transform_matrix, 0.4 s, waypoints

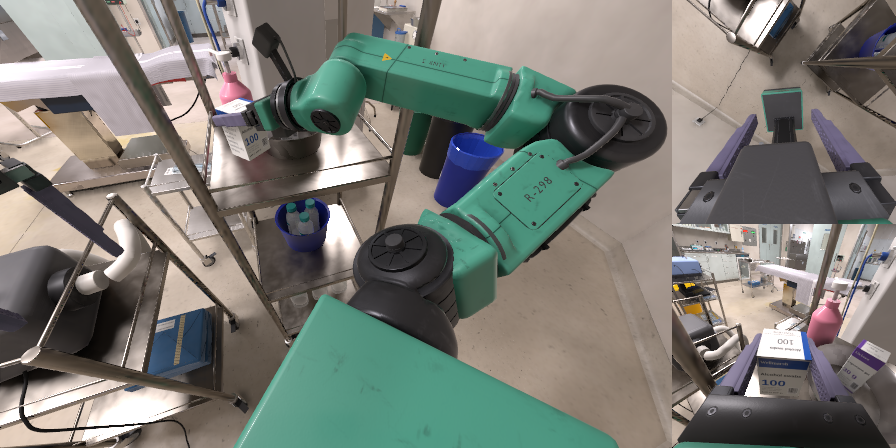R 449 -369 133, 96 -9 -28, -9 -100 0, 59. L 388 -41 100, 0 0 -100, 0 -100 0, 80. Camera 87 -72 311, 30 -59 -75, -89 -46 0
right matrix: 0.278 -0.092 0.956 0.449 -0.022 -0.996 -0.090 -0.369 0.960 0.004 -0.279 0.133; gripper: 0.059
left matrix: 1.000 0.002 -0.002 0.388 0.002 -1.000 0.002 -0.041 -0.002 -0.002 -1.000 0.100; gripper: 0.080

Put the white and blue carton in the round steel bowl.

right matrix: 0.265 -0.352 0.898 0.450 -0.097 -0.936 -0.338 -0.405 0.959 0.002 -0.282 0.160; gripper: 0.056
left matrix: 1.000 0.002 -0.001 0.389 0.002 -1.000 0.000 -0.041 -0.001 0.000 -1.000 0.100
